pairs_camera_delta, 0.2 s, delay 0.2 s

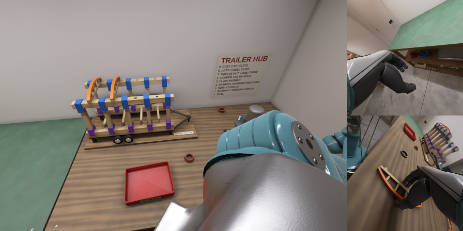R 484 203 621, 0 74 67, -98 -14 16, 53, tips 15 13 124, 21 81 125, 4 81 125. L -552 385 46, 0 78 63, 87 31 -39, 50, tips 15 -14 124, 22 -80 125, 4 -79 126. Base. Head -60 39. Camera 570, 0 -78 -63

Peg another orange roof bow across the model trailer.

R: position x=+0 y=+4 z=+4 rotation rx=+0.1 ry=+0.1 rz=-0.1 grip=-13 thumb thumb_x=+0 thumb_y=+6 thumb_z=+0 index index_x=+0 index_y=-8 index_z=+0 middle middle_x=+0 middle_y=-8 middle_z=+0 | L: position x=+0 y=+0 z=+0 grip=-1 thumb thumb_x=+0 thumb_y=+1 thumb_z=+0 index index_x=+0 index_y=+0 index_z=+0 middle middle_x=+0 middle_y=-1 middle_z=+0 | base forward=+0 left=+0 turn_left=+0.0
